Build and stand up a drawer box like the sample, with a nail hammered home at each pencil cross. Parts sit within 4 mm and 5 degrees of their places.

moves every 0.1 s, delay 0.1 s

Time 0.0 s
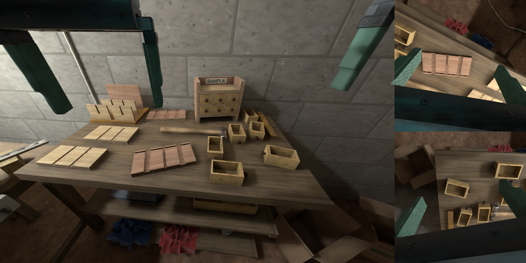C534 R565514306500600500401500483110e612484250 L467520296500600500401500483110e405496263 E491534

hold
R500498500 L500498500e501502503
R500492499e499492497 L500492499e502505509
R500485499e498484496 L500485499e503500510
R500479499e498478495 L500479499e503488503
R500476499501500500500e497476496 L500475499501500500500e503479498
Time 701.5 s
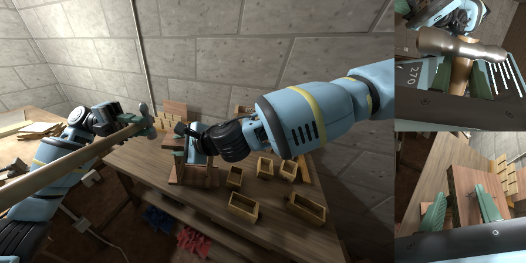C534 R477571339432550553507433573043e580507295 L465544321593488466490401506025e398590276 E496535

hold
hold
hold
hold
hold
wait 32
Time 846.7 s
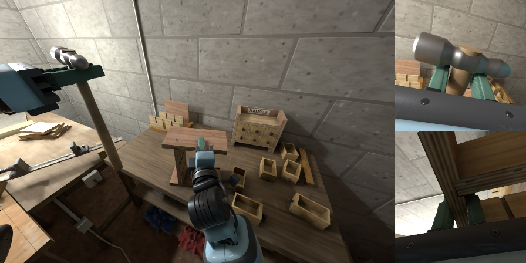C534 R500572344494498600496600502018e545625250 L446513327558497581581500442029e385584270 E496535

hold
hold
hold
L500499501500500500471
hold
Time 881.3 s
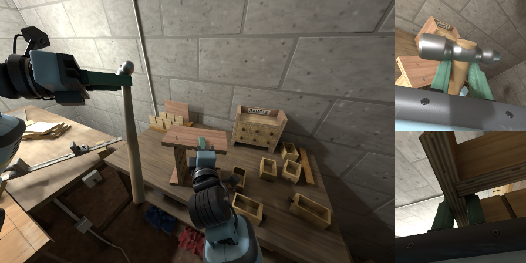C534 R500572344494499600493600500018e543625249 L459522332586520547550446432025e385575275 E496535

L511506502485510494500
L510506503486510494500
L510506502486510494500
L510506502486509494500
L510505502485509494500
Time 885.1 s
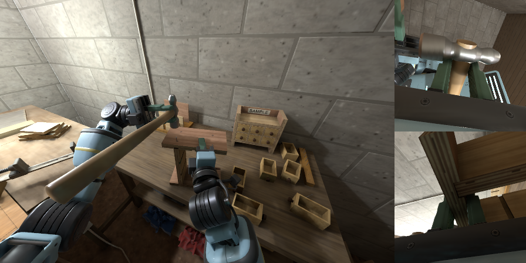C534 R500572344494500600496600500018e544625250 L479544338594483470486402513025e417586286 E496535

R500504500499501497500
R500505500
R500506500499500496500
hold
hold
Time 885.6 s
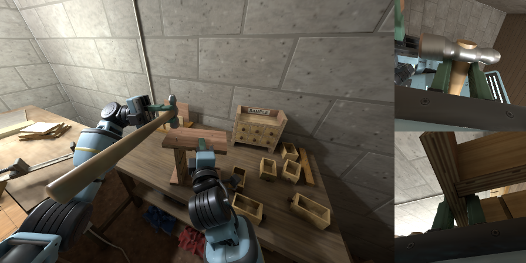C534 R500572344494499600497600500018e545625250 L479544338594483470486402513025e417587286 E496535

R500508500498500496500
R500509500
R500510500498500495500
R500512500
R500512501498500495500
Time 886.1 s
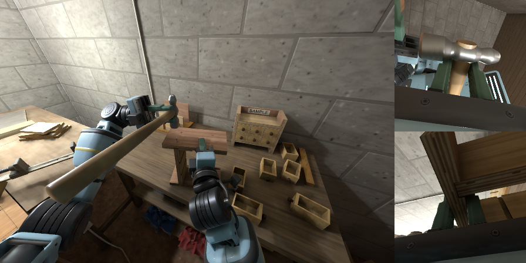C534 R500572344494499600499600501018e545626250 L479544338594483470486402513025e417587286 E496535

R499513501
hold
hold
R500515501495500496500
R500516501
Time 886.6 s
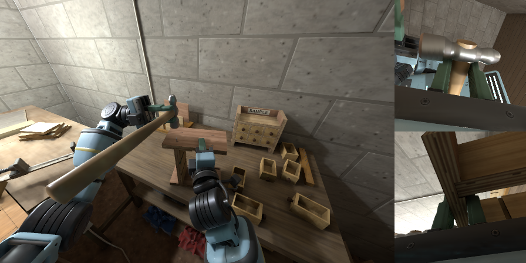C534 R500572344494498600500600502018e545626250 L479544338594483470486402513025e417587286 E496535

R500517501495500495500
R500518502494500495500
hold
R500519502494500496500
hold
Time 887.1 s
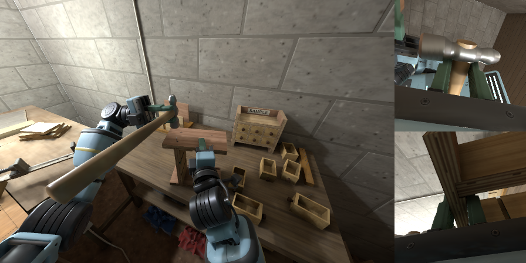C534 R500573344494500600501600500018e545625251 L479544338594483470486402513025e417587286 E496535

hold
L500469501499500500500e496484507
L500455500
L500519499
L500600503e501547474
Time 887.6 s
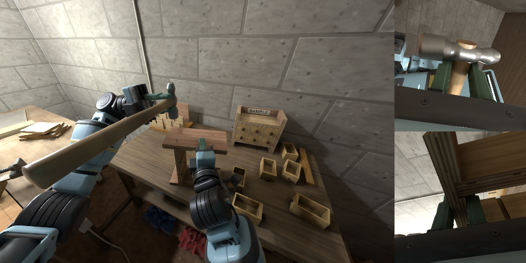C534 R500573344494500600501600500018e545626251 L479534337594483470486402513025e416584287 E496535

L499549503498500499500e499524487
L499430501e498467518
L503445501
L502550500
L499584504
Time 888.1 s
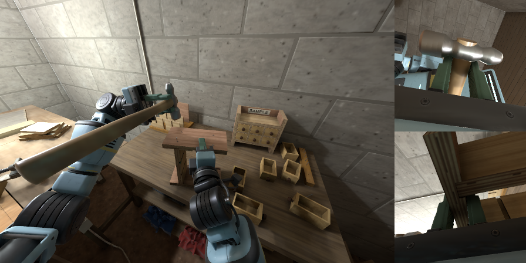C534 R500573344494500600501600500018e545626251 L479542337594484470487402513025e416589285 E496535

L498506502e498503498
L503471502
L501471502
hold
hold
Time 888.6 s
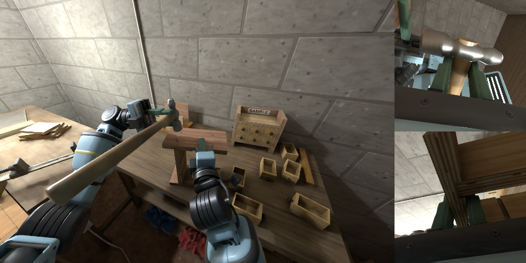C534 R500573344494500600501600500018e545625251 L479546337594483470487402514025e416588285 E496535

hold
hold
hold
L501499503
hold
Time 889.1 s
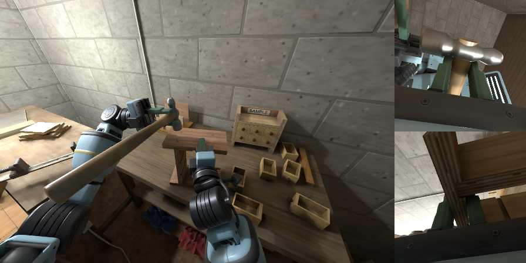C534 R500573344494500600501600500018e545625251 L479546337594483470486402514025e416588285 E496535

hold
hold
L491489501499500505500
L483476500498501509500
L486466500499501507500
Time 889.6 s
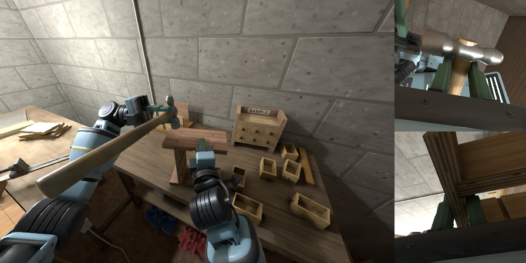C534 R500573344494500600501600500018e545626251 L476541337595489470493401515025e413583287 E496535

L495477501
L500542503e498520490
L501606504e499549474
L499550503
L499430501499500500500
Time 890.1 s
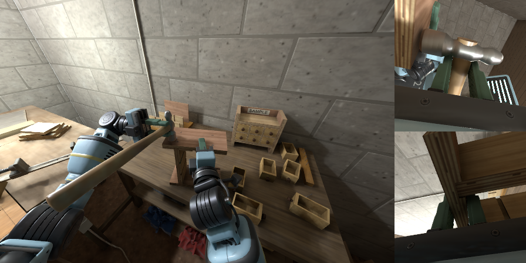C534 R501572344494500600501600500018e546625251 L475553337595490469494401516025e413590283 E496534

L502442502
L502548501e498520488
L499579504
L497477502
L502423501
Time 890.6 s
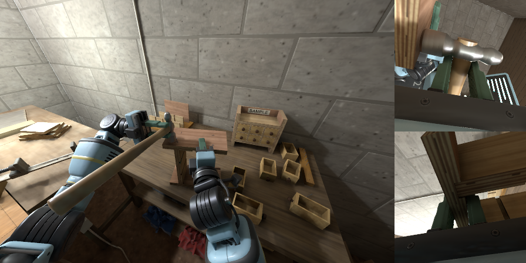C534 R501572344494500600501600500018e546625250 L475552337595489470494402516025e413587284 E496535

L502496500e498496501
L500587503e499538479
L497526504e500514493
L500419501e499461520
L503459501e497478511
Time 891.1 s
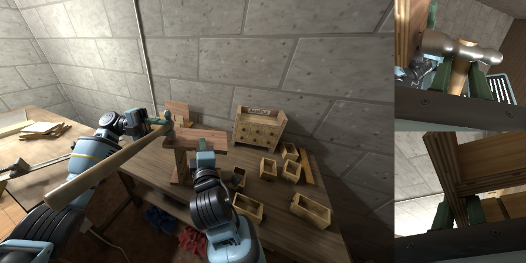C534 R501572344494500600501600500018e545625250 L475543337595490469495401516025e412583287 E496535

L501569501e501531483
L497578504
L498492502
L503464503
L502473501
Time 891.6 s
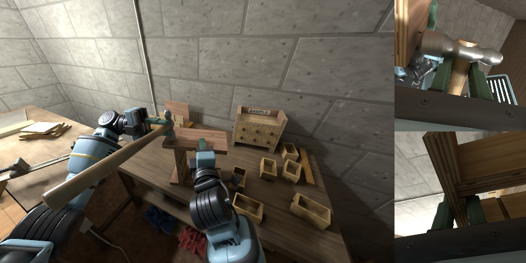C534 R500573344494500600500600500018e545626250 L474550337595491469496401515025e412586285 E496535

hold
hold
hold
hold
hold
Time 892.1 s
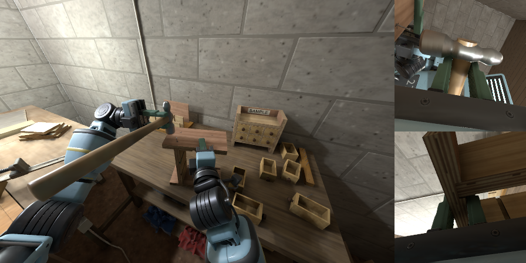C534 R500573344494500600501600500018e545626251 L474549337595491470495401515025e412586285 E496535

L500467501503500504500
L500450501505501508500e495459517
L500513501504501506500e494495500
L499599504e498545477
L498559504e500531485
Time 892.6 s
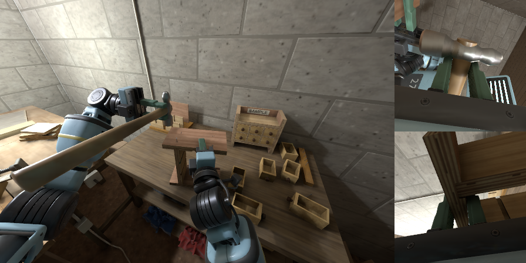C534 R500573344494500600501600500018e545626251 L474557337595500469503401510025e411586285 E496534

L500443501e500472513
L503429502e499462518
L501522500e500510494
L498591504499499499500e500546478
L497515503e500510496
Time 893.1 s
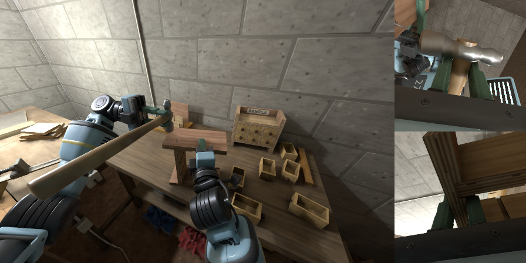C534 R500573344494500600501600500018e545626251 L474559337595498469501400510025e411587284 E496534

L501418502e501457521
L503458501e500477511
L501569501e500533484
L497576504e500539482
L498465502e500483509
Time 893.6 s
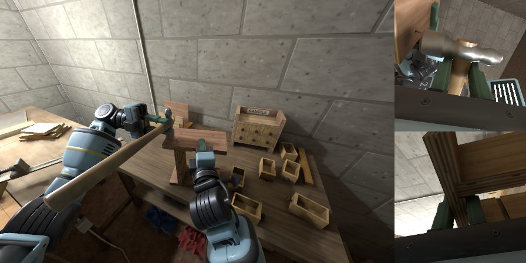C534 R501573344494500600501600500018e546626251 L474559337595498469500400509026e412588284 E496535

L503421502e500457521
L502498500e499498501
L499591503e500544479
L497538504e500520491
L500424501e501461519
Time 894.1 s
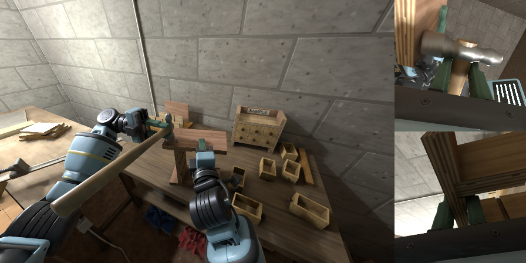C534 R501573344494500600501600500018e546626251 L474557337595498469501400509025e412587284 E496535

L503442502
L501548501
L498587504
L498491502e499497502
L502418502e497453522
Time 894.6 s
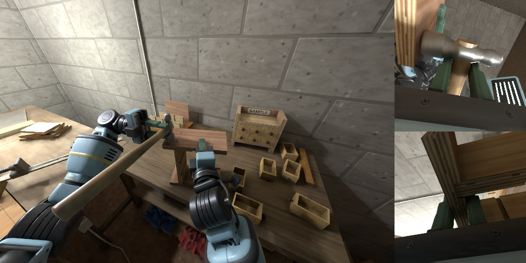C534 R501573344494500600501600500018e546626250 L475554337595498469502401510025e412585285 E496534

L502476501e498486506
L500584502e500540480
L497559504e500531486
L498443502e501472514
L503430502e499462519
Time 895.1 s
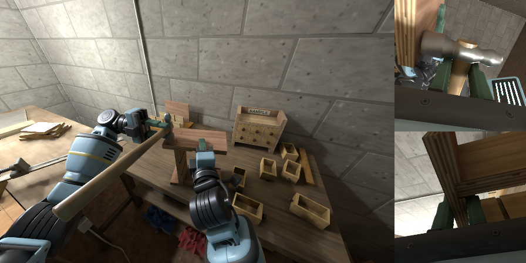C534 R501573344494500600501600500018e546626250 L474548338595499469502401510025e412582287 E496535

L502522500e499510495
L499591503e500545478
L497516503e501509496
L501418502e501456521
L503459501e499478511
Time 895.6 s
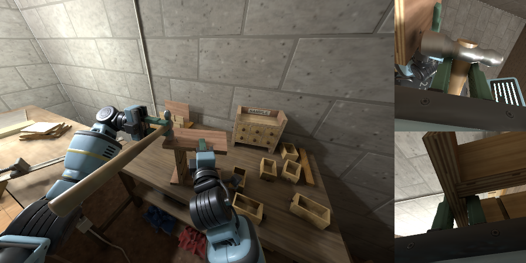C534 R501573344494500600501600500018e545626250 L474543337595499469503401510025e411579288 E496535

L501570501e499534484
L497583504
L497496502
L502464503
L502472501
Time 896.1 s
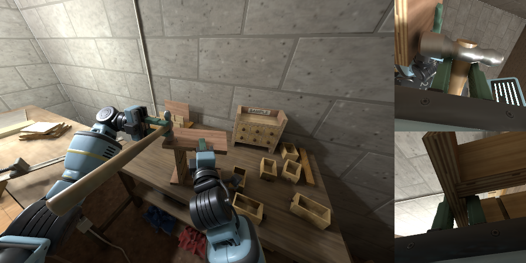C534 R500573344494500600500600500018e545626250 L474551337595499469502400509025e411584286 E496535

L500495501
hold
hold
hold
hold
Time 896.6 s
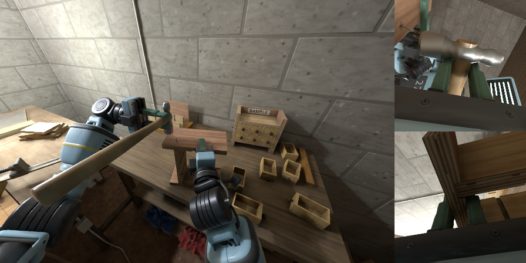C534 R500573344494500600501600500018e545626251 L474549337595500469503400509025e411583286 E496535

L500501502
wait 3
R499514503496500499500
R499509503497500501500
R499504502498500503500
R499500502499501504500
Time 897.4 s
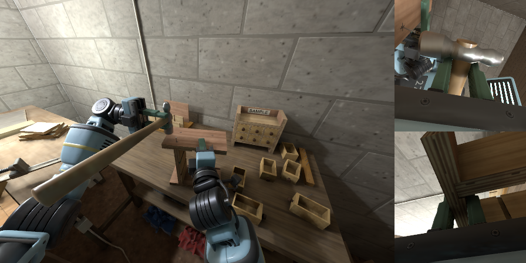C534 R500572343494500600497600500018e544625250 L474550337595500469503401510025e411583286 E496535

R500500502500501503500
R500500503
hold
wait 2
R500504501500500500500
R501507501499500498500
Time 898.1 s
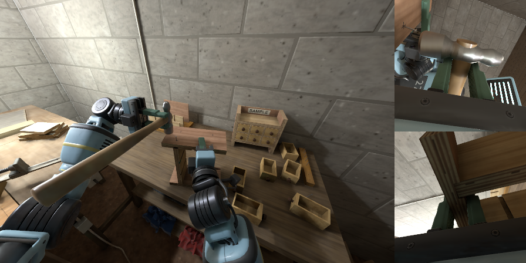C534 R500572344495500600496600499018e543625250 L474550337595500469503400510025e411583286 E496535

R501509502498500497500
R501512503497499496500
R500516503496499495500
R500518504495500494500
R500519504
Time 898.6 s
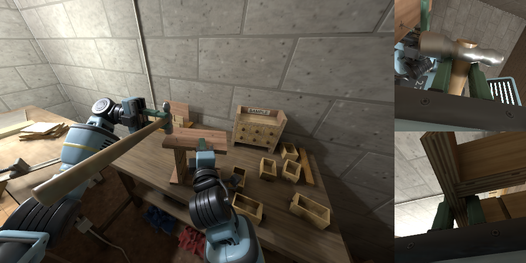C534 R500573344494500600499600500018e544625251 L474550337595500469503400509025e411583286 E496535

hold
hold
L509459502499501498500
L518435501499501497500e511466517
L515501501e505502500
